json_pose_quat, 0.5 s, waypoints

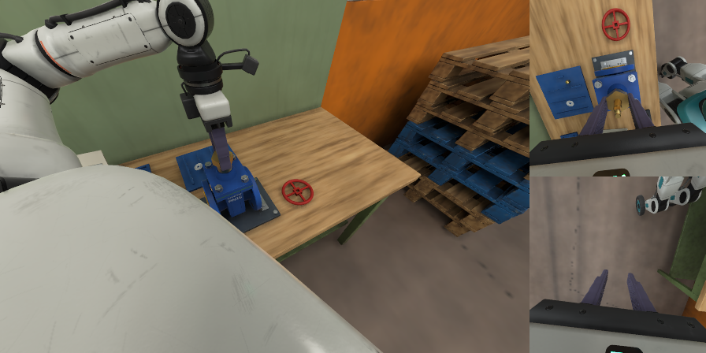R 381 -588 1128, 1 0 -100, 40 92 0, 45. L 308 338 1029, 0 0 -100, -42 -91 0, 45. Base. Head 40 49. Camera 129 50 1325, 50 43 -75, 64 -76 0
{"right": {"position": [0.381, -0.588, 1.128], "rotation": [0.003, 0.205, 0.979, 0.000], "gripper": 0.045}, "left": {"position": [0.308, 0.338, 1.029], "rotation": [0.002, 0.977, -0.213, -0.001], "gripper": 0.045}, "base": [0.000, 0.000, 0.000], "head": [0.700, 0.850]}

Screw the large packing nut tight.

{"right": {"position": [0.382, -0.588, 1.128]}, "left": {"rotation": [0.002, 0.986, -0.165, -0.001], "gripper": 0.060}}
